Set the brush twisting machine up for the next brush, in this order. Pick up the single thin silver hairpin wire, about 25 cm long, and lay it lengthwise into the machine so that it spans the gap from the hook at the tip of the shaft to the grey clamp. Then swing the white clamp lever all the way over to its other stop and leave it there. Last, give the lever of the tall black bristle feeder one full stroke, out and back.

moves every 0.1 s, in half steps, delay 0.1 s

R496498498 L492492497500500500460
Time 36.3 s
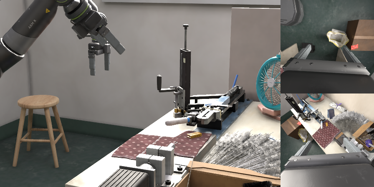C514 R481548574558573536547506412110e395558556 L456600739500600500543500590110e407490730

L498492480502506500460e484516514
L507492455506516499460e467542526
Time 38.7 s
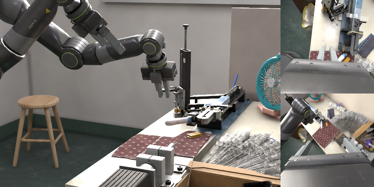C514 R481548574558573536547506412110e395558557 L521602643520591537592495461016e442563650

hold
hold
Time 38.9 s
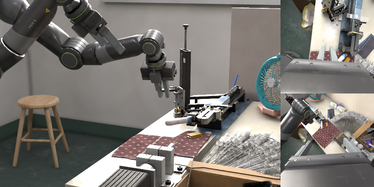C514 R481548574558573536547506412110e395558557 L520602644521591537592495461016e441564650

hold
L496498500
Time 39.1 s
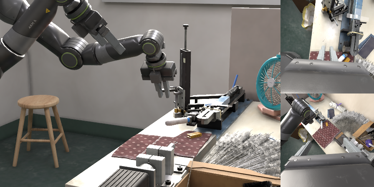C514 R481548574558573536547506412110e395558557 L520602644521591537592494461016e441564650

L494498501
hold
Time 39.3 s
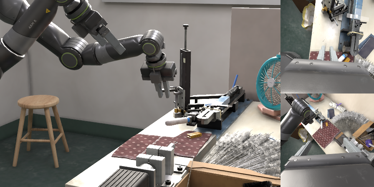C514 R481548574558573536547506412110e395558557 L520602644521591537592494461016e441564650

hold
hold
R496502498 L496500498
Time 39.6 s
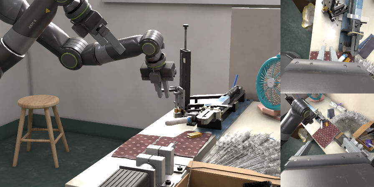C514 R481548574558573536547506412110e395558557 L520602644521591537592494461016e441564651

R496510498e502510496 L496510498e505506493
R496524500e504524496 L496524500e505522493
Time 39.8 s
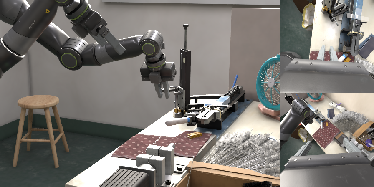C514 R481549574558573536547506412110e395558557 L520602644521591537592494461016e441564651

R498538500e504536496 L498536500e505534493
R498548500e500544496 L498546500e503538494
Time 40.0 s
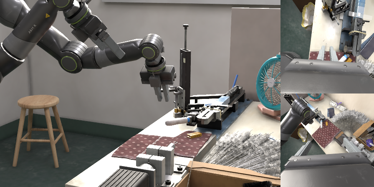C514 R481553574558573536547506412110e395561557 L520606644521591537592495461016e441567651

R498550498e498546498 L498548498e503538494
R496544498e500542496 L496542498e503536494
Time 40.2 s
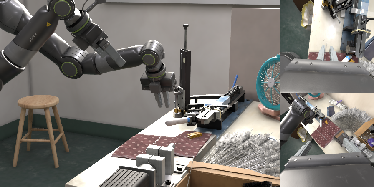C514 R481559574558573536547506412110e395566557 L520612644521591537592495462016e441572650

R496538498e502538496 L496536500e504534496
R496536498e504536496 L496534500e504534496
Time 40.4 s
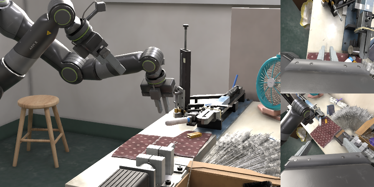C514 R481563574558573536547506412110e394571558 L520617644521591537592495461016e441576650

R496538500e504538496 L498536500e503534494
R496538500e504538496 L498538498e505536493
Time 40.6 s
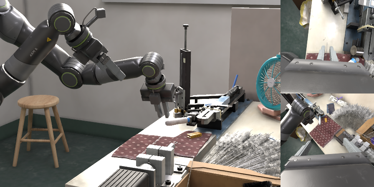C514 R481568574558573536547506412110e394575558 L520621644521591537592494461016e441581650

R498538498e503538494 L498538498e503536494
R496498498e503500494 L496496500e504498496
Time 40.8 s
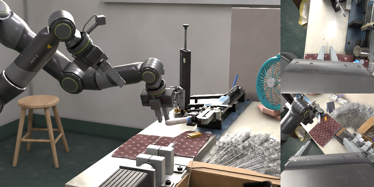C514 R481572574558573536547506412110e394580558 L520626644521591537592495461016e441585650

Re502480496 L496478500e504476496
hold
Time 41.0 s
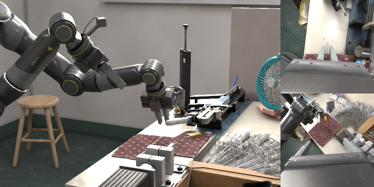C514 R481571574558573536547506412110e395581557 L521624644521591537592494461016e441587651

hold
L500500498
